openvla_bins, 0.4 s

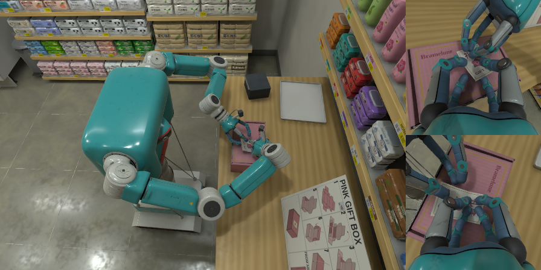R 232 41 1072, -14 -15 98, 85 49 20, 13, tips 0 -14 123, 14 0 123, 0 13 123, -13 0 123. L 181 14 1076, 71 67 20, 7 22 -97, 35, tips 0 24 123, 23 0 123, 0 -24 123, -24 0 124. Base. Camera 1891, -5 -54 -84

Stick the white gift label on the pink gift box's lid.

127 128 128 128 128 128 71 128 128 128 128 128 128 128 128 128 127 128 128 124 138 123 128 128 128 69 128 128 128 128 128 128 128 128 128 128 128 128 128 128 128
